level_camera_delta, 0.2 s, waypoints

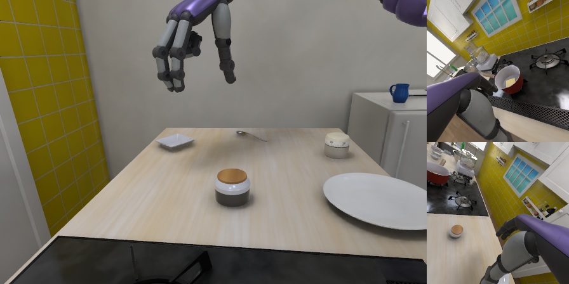R -25 71 685, 1 100 0, -80 1 -60, 144, tips 26 -3 219, 41 165 219, 11 168 219, -17 70 116, -37 68 105. L 280 127 30, 0 100 0, 79 0 61, 168, tips 26 19 216, 37 -182 218, 7 -183 219, -22 -184 213, -49 -181 180. Camera 301, -1 34 94, 100 4 0

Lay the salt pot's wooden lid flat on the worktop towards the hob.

R500500501499500500489t500500498i500488500m500488500r500500500l500500500 L500500501
